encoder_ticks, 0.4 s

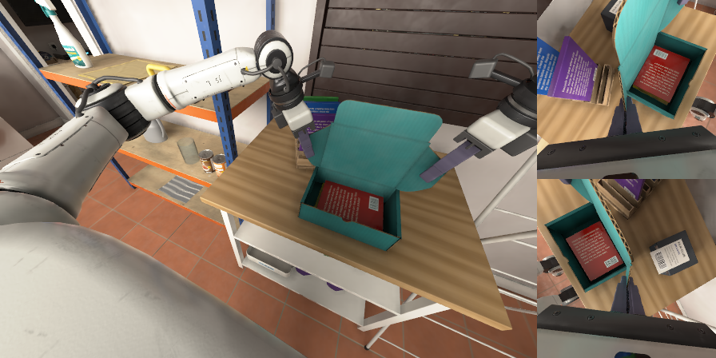R joints 93 32 -74 80 -92 95 -8, 571 -154 162, 16 16 -97, 82 -57 4, 2. L joints 87 41 -73 96 -95 80 3, 557 125 140, 30 -30 -91, -77 -63 -5, 2. Torso joints 260. Base. Camera 142 37 450, 62 32 -72, 46 -89 0
3101,2417,1211,2955,1002,3127,1957,2,3035,2510,1218,3141,966,2962,2087,2,260,0,0,2048

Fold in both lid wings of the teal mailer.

3096,2441,1205,3065,956,3107,2235,0,3041,2502,1193,3252,847,2975,2407,0,260,0,0,2048
